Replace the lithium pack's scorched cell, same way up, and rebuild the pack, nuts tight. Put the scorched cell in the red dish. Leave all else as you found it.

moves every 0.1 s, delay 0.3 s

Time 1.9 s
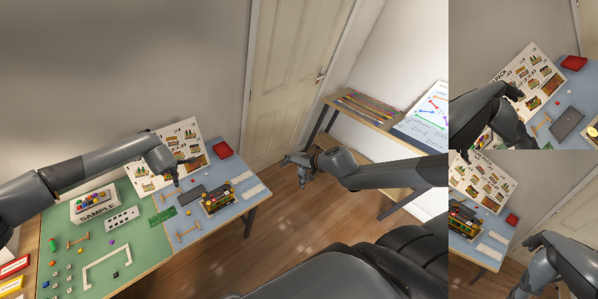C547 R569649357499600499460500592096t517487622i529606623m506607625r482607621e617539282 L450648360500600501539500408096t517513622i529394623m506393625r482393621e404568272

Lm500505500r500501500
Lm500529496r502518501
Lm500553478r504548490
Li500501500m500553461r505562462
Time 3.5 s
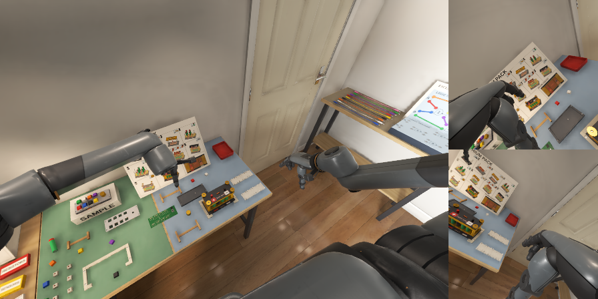C547 R569649357499600499460500592082t517487622i529606624m506565613r485572618e617540283 L450647360500600501539500408071t517513622i529395624m506456575r487460567e404568273

Rr500500492
Rm500500499r500500495
R500499501r500500498
R501499505502501500500
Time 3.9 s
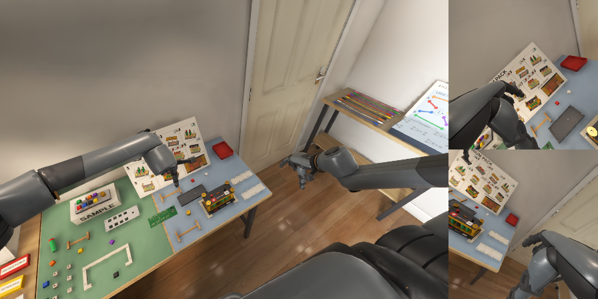C547 R569649357499600499460500592071t517487622i529605624m506544576r487540570e617539283 L450647360500600501539500408071t517513622i529395624m506456575r487460567e404568273

R503499509504501500500
R504499513506502500500e507517490
R505500516507503499500e508526487
R504501518508503499500e508532486
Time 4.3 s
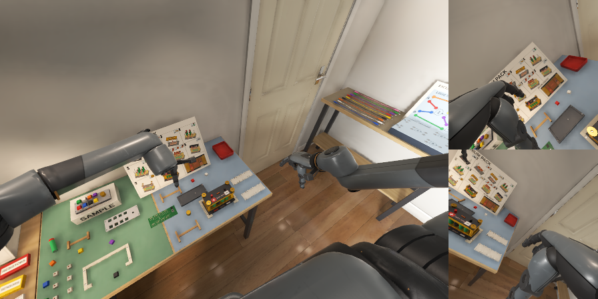C547 R569648359499600501461498592071t517487622i529605624m506544575r487541567e617540283 L450647360501600501539500408071t517513622i529395624m506456575r487460567e404568273

R503504518507503499500e505538487
R500509516506503498500e502544487
R494514514504502498500e498550487
R487518511502501498500e492553490
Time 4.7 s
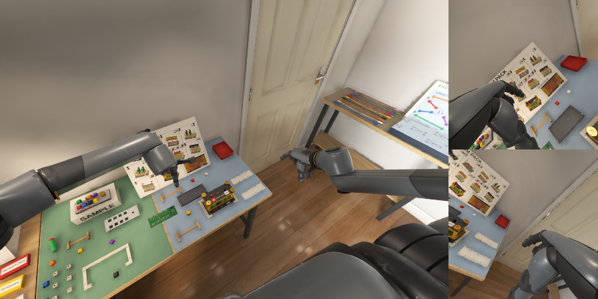C547 R571649366500599512465489593071t517487622i529605624m506544575r487540567e620550278 L450647360500600501539501408071t517513622i529395624m506456575r487460567e404568273

R478523507499499498500e486556493
R468525503497496498500e480555496
R458526499495492499500e474553499
R448525495494489500500e469549502 L499500500
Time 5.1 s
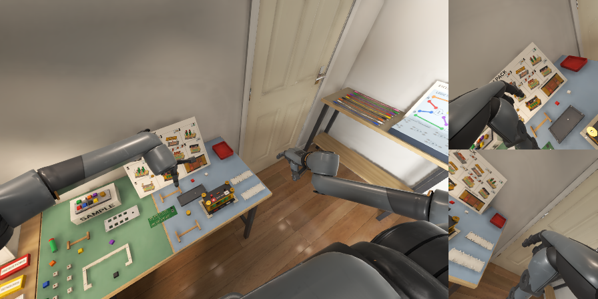C547 R567655372503599516466486593071t517487622i529605624m506544575r487540567e619571274 L450647360500600501539501408071t517513622i529395624m506456575r487460567e404568273

R440522492494487501500e466545504
R439517490494485501500e465538505
R443513488495483501500e467531506
R449510487496483501500e471524505
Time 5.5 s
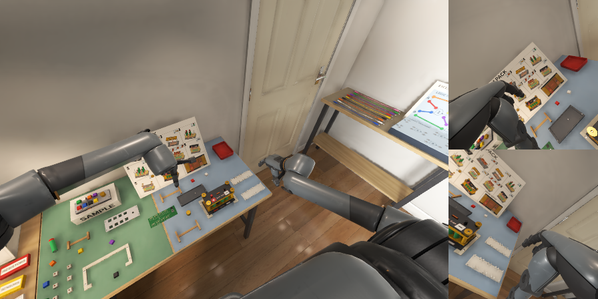C547 R547667371502600508454493589071t517487622i529605624m506544575r487540567e608594273 L450648360500600501539500408071t517513622i529395624m506456575r487460567e404568273

R459507488497485500500e476518504
R468503490498488500500e480513503
R477502492499491500500e487508502
R488501496e494504501
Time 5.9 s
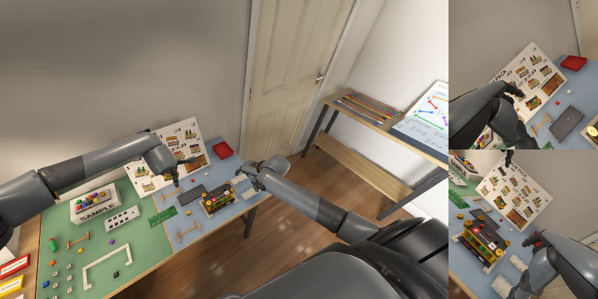C547 R524672366499600502434498575071t517487622i529605624m506544575r487540567e594608276 L450648360501600501539500408071t517513622i529395624m506456575r487460567e404568273

Re498502500
R500499500500500501500
hold
hold
